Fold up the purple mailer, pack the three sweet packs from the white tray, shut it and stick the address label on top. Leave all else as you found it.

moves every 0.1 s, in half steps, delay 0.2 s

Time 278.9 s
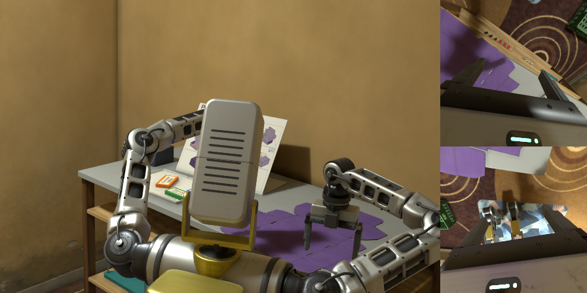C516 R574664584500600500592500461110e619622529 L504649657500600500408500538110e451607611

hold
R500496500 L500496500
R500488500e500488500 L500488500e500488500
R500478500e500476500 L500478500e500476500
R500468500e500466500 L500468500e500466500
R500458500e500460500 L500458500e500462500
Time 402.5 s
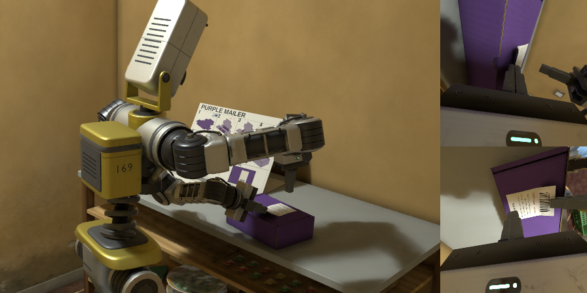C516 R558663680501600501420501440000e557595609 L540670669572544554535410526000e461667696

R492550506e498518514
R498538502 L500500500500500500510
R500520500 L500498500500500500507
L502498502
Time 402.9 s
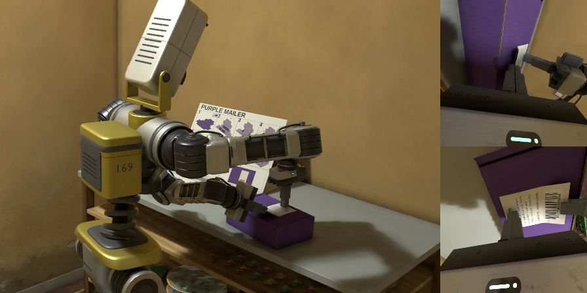C516 R557673682501600501420501440000e556599612 L540670669572544554535410526010e461667696

L502498502
L500496500500500500505
L492492494
L482488487
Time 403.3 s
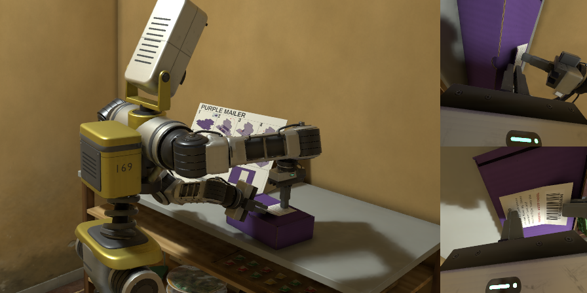C516 R557673682501600501420502440000e556599612 L540670669572544554535410526008e461667696

L480488485e491512482
R500510498 L480486491e479520475
R500494498 L471476523e458524489
R494480496 L464468561e438528504
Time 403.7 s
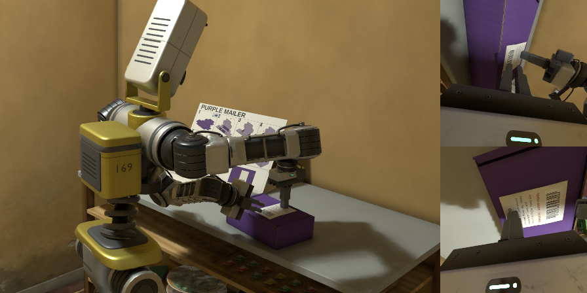C516 R557673682501600501420502440000e556599612 L536667666572544553535410526008e459669693

R471478479 L468468581e432524512
R449492460 L473472587e445512530
R463508471 L481478589e460498553
R486518490 L487484594500498500505e466492563
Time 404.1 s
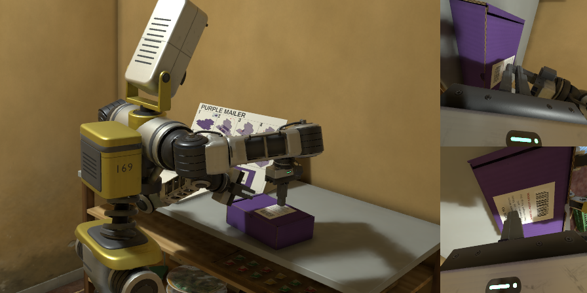C516 R550670677501600501420502440000e557596607 L529660682572544553535410526008e445674696

R498522500 L489484594
R500520500 L487484592500500500519
R500512500 L487486592
R500508500 L487490592500500498528
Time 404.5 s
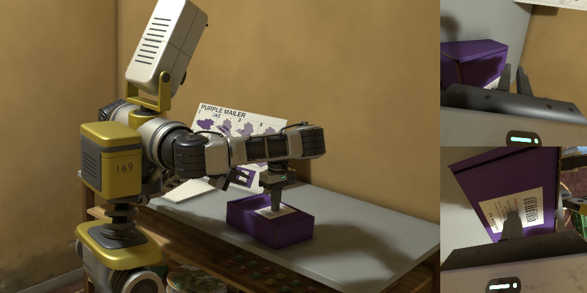C516 R549674676501600502420502440000e558598607 L526656703572544553535410526032e438671710

R500492500 L485494588
R496476496 L486496578
R471476477 L491496546
R449492460
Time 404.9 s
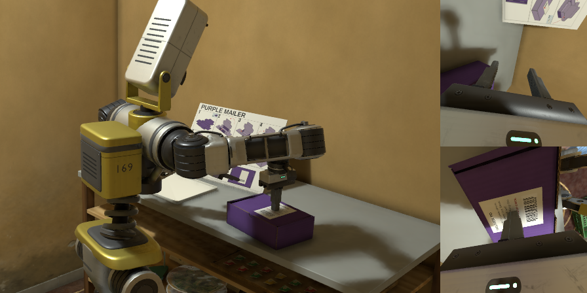C516 R548671676501600501420501440000e558597606 L523654722573543553535410526060e427666722

R463508471
R488518492
R498524500
R500520500
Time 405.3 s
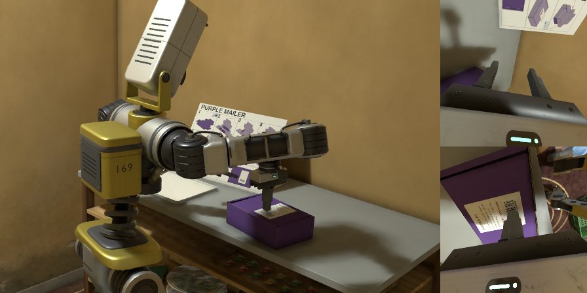C516 R541672670501600501420502440000e558596603 L522654724573543553534410526060e426665723

R500512500 L500500500
hold
hold
hold
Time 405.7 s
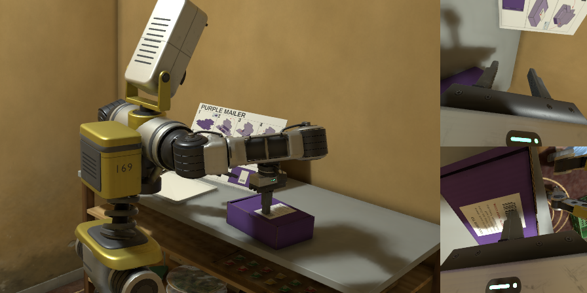C516 R541674670501600501420502440000e558597603 L522654724573543553534410526060e426665723

hold
L502502502
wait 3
R504462496
R508420490500500500510
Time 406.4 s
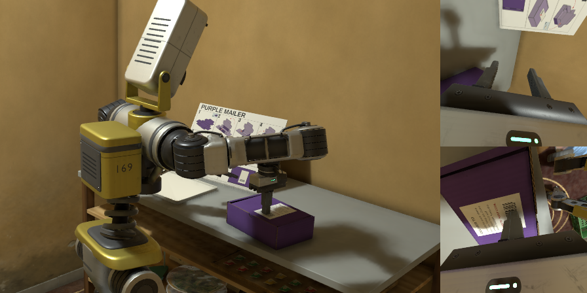C516 R541674670501600501420502440000e558597603 L522654724573543553534410526060e426665723

R523410473500500500500e499450456
R540428451500500500520
R556456434
R564478424498500502517
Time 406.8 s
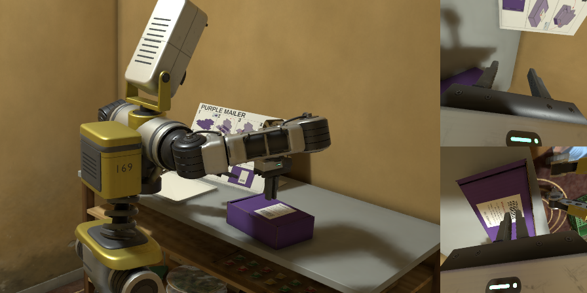C516 R546657664501600501420502440026e558588593 L522654724573543553534410526060e426665723

R569488418
R569488418500500500517
R569488418
R562488426e484502433
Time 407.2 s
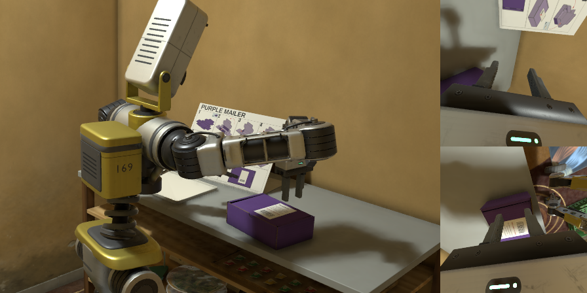C516 R561653646500600501420501440060e558590574 L522654724573543553534410526060e426665723

R537494455
R512498486
hold
hold
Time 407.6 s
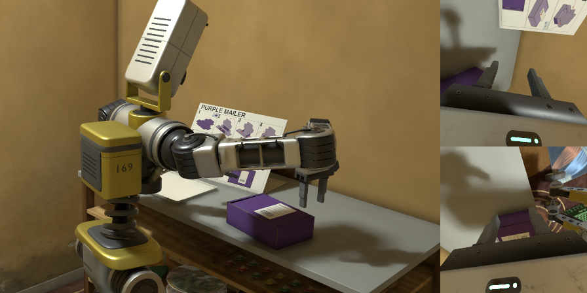C516 R570651636500600502420501440060e555590564 L522654724573543553535410526060e426665723

hold
hold
hold
hold
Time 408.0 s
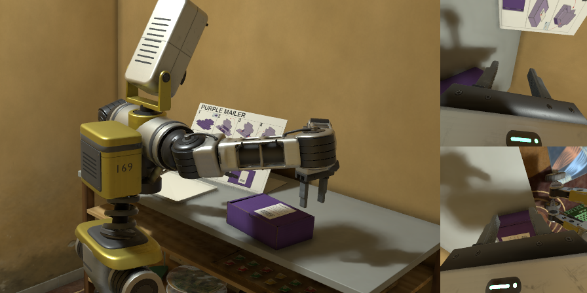C516 R570651636501600501420501440060e555590565 L522654724573543553535410526060e426665723

hold
hold
hold
hold
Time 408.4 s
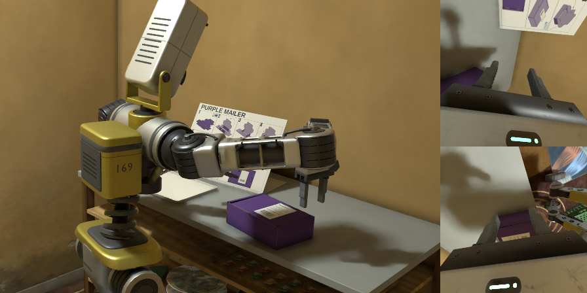C516 R570651636501600501420501440060e555590565 L522654724573543553535410526060e426665723

done
